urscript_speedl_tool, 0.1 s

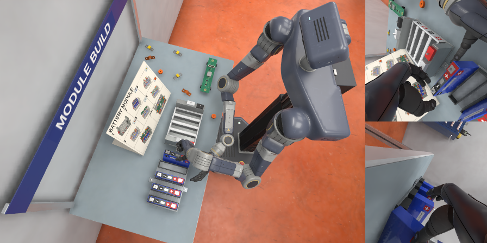R 108 1177 156, -96 24 -11, 13 5 -99, 96, tips 14 -13 122, 21 106 124, 4 106 125, -13 107 122, -28 104 102. L 38 1085 212, -60 78 -15, -22 -35 -91, 37, tips 15 -21 125, 24 -73 126, 7 -73 126, -10 -40 66, -21 -39 60. Base. Camera 1244, 5 94 33, 100 -5 0

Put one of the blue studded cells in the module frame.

speedl(in_tool([-0.001, 0.007, 0.003, 0.02, 0.00, -0.07]), a=5) # right
rq_move(0) # right
set_thumb([0.000, 0.000, 0.000]) # right
set_index([0.000, 0.000, 0.000]) # right
set_middle([0.000, 0.000, 0.000]) # right
set_ring([0.000, 0.000, 0.000]) # right
set_little([0.000, 0.000, 0.000]) # right
speedl(in_tool([0.000, 0.000, 0.000, 0.00, 0.00, 0.00]), a=5) # left
rq_move(156) # left
set_thumb([0.000, 0.000, 0.000]) # left
set_index([0.000, 0.000, 0.000]) # left
set_middle([0.000, 0.000, 0.000]) # left
set_ring([0.000, 0.000, 0.000]) # left
set_little([0.000, 0.000, 0.000]) # left
set_base([0.000, 0.000, 0.00])
